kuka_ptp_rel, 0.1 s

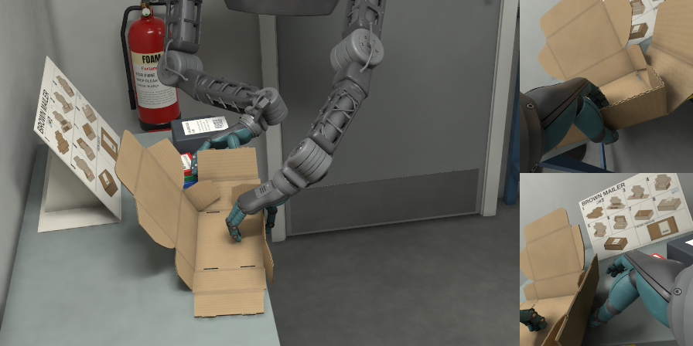R joints 29 4 -65 85 -37 -100 155, 557 -10 881, 81 10 -58, 16 -99 5, 90, tips 15 -6 124, 21 99 126, 4 99 125, -12 100 122. L joints 60 9 -47 24 90 -59 -68, 700 122 834, -3 -17 -99, -49 86 -13, 53, tips 15 -12 124, 21 -81 126, 5 -79 124, -12 -82 122. Torso joints 382. Base. Camera 2157 675 1897, -81 -29 -51, -31 95 -5

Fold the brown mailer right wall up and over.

R: PTP_REL {A1 -0.01, A2 1.07, A3 0.79, A4 0.81, A5 1.29, A6 1.86, A7 -0.38}
L: PTP_REL {A1 0.61, A2 -1.38, A3 0.59, A4 -3.23, A5 0.38, A6 0.26, A7 -2.15}
L: GRIP(54.5)
